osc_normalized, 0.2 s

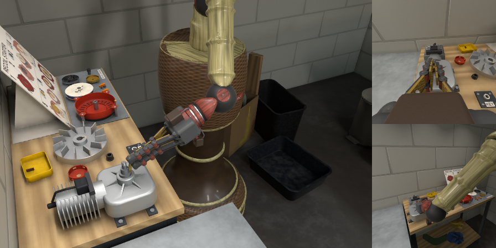R 299 -680 127, -37 -83 -42, -91 42 -2, 3. Base. Camera 831 -1110 718, -52 62 -58, 77 64 0

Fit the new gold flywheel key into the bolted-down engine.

[-0.005, -0.010, -0.002, 0.000, 0.000, 0.000, 1.00, 0.000, 0.000, 0.000]
